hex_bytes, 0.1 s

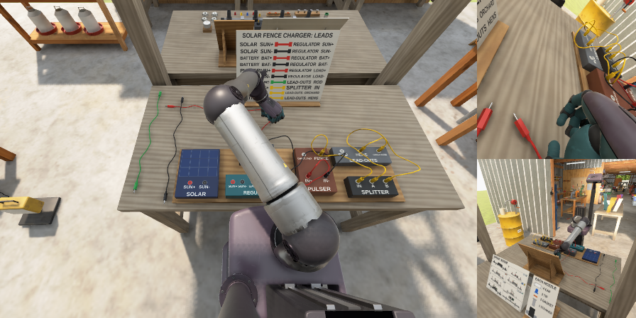R 155 739 605, 0 100 0, 93 0 -36, 12, tips 17 28 106, 18 66 108, 6 44 74, -10 40 66, -21 39 60. Base. Head 0 62. Camera 1642, 0 88 47, 100 0 0

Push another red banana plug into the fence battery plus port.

8388058327FC7FE81DDED800800800800800800800800800800800800800800800800800800800800
